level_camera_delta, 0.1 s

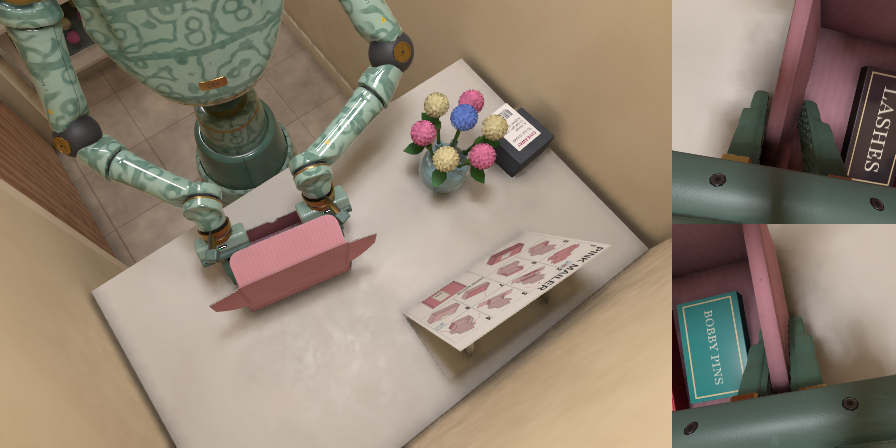R -235 1120 295, 23 81 -53, -92 0 -40, 10. L -19 1108 389, 20 91 -35, -90 4 -42, 26. Base. Camera 1148, -1 94 35, 100 1 0

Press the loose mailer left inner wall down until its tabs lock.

R499508501497501499499 L505506500484502499490 B500500500
